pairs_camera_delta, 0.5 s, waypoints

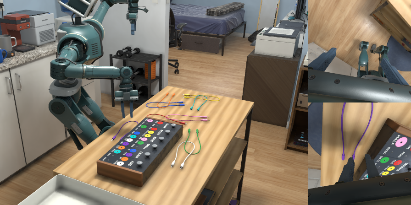R -129 63 1641, 5 99 9, 99 -6 12, 27. L -136 -478 2250, 0 91 41, -4 41 -91, 110. Base. Camera 1621, 1 -91 -41

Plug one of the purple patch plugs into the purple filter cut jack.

R: position x=-9 y=+35 z=-36 rotation rx=-2.4 ry=+25.0 rz=+11.7 | L: position x=+0 y=-10 z=-4
